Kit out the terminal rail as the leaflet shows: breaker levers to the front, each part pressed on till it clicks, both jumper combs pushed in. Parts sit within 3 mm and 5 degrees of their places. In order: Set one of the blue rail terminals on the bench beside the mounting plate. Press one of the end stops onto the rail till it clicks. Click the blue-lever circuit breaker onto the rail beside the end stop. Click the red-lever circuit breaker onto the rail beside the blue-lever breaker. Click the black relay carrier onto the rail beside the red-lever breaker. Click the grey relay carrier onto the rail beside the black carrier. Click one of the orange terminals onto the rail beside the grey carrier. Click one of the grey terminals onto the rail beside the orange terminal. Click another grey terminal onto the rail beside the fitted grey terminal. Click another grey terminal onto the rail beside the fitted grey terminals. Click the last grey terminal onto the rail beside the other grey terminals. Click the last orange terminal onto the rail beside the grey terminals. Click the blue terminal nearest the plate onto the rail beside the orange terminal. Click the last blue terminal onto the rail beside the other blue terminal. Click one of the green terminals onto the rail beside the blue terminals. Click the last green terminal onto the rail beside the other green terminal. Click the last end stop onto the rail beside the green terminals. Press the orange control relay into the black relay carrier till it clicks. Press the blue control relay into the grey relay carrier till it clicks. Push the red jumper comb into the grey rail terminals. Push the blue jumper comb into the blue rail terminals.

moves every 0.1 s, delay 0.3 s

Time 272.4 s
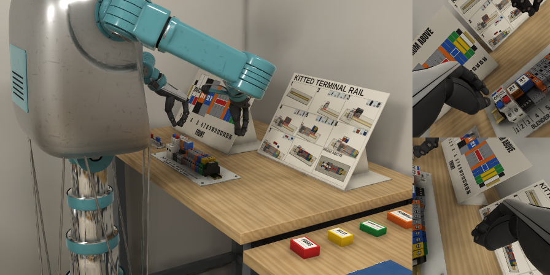C516 R526614666500600500535500594000t512541623i522548625m504550626e527555571 L474615708501600497412499453016t515469624i522436626m504439625e379581711

L468507554502499500500
L470509551
L476511541501499500500
L483512529
L490512516
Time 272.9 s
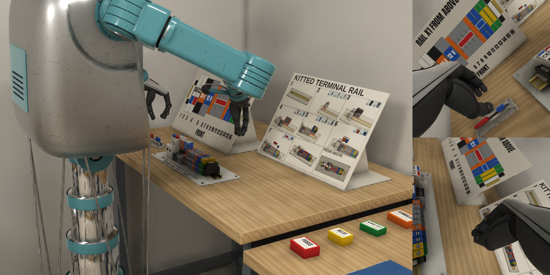C516 R526614666500600500535500594000t512541623i522548625m504550626e527555571 L456618738500600499413500451024t515473624i521433625m504433625e362561722

L496509507
L499506502
hold
L500500500
hold
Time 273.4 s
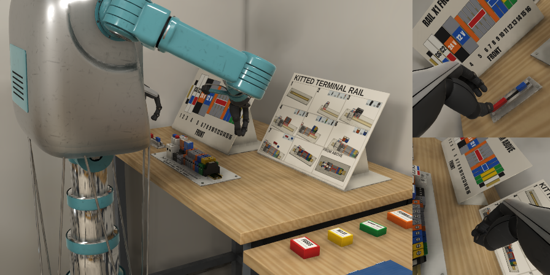C516 R526614666500600500535500594000t512541623i522548625m504550626e527555571 L450624749500600500413500451025t515473624i521433625m504433625e360558723

L500501500t500498500i500502500m500502500
L500508499i500501500m500500501
L501515499t501492499i500504499m500502500
Rt500501499 L501520499501501500500t500497500i500503500m500503500
L501523499t500495499i500504499m500502499
L500522500t500501501i500499501m500502500
